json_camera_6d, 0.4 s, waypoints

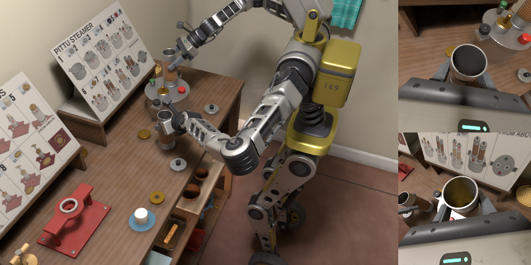R -120 -278 1552, -76 61 24, -30 -65 70, 57. L -126 -31 1438, -48 2 88, 80 -41 45, 58. Base. Camera 1051, 1 -74 -68
{"right": {"position": [-0.120, -0.278, 1.552], "rotation": [-0.579, -0.461, -0.673, -0.299, -0.647, 0.701], "gripper": 0.057}, "left": {"position": [-0.126, -0.031, 1.438], "rotation": [-0.366, -0.914, -0.175, 0.797, -0.405, 0.448], "gripper": 0.058}, "base": [0.000, 0.000, 0.000]}

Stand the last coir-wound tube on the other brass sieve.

{"right": {"position": [-0.118, -0.274, 1.556], "rotation": [-0.577, -0.461, -0.673, -0.300, -0.648, 0.701], "gripper": 0.047}, "left": {"position": [-0.126, -0.031, 1.438], "rotation": [-0.366, -0.915, -0.171, 0.797, -0.404, 0.450], "gripper": 0.048}, "base": [0.000, 0.000, 0.000]}
